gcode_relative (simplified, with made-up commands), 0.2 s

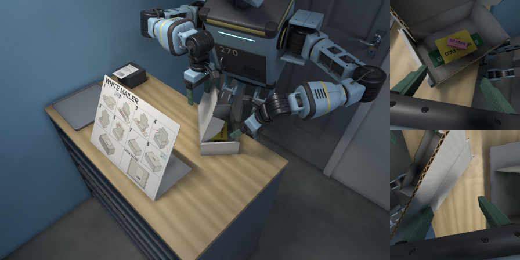R 502 18 222, 0 -1 -100, 99 -15 1, 85. L 463 188 106, -8 -57 -82, -99 16 -1, 100. Base. Camera 1184 434 836, -60 -38 -71, -53 85 -2

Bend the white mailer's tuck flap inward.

T1 G91 G1 X1.9 Y-17.1 Z31.9 A0.0 B0.2 C-0.5 S52.6
T2 G91 G1 X14.3 Y6.4 Z16.7 A-0.3 B1.0 C-1.3 S90.0
